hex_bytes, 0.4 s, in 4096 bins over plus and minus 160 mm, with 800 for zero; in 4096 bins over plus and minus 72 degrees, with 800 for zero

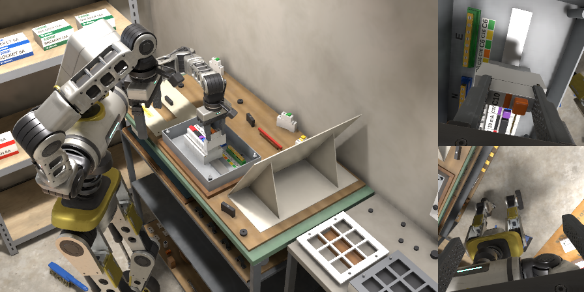R -185 748 969, 0 100 0, -19 0 -98, 110. L -43 1123 1358, 0 100 1, -84 0 -54, 44. Base. Camera 1281, -2 66 76, 100 3 0

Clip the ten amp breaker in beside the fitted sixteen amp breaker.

80080080080080080000081F810AD48047F87F3B0D800800800
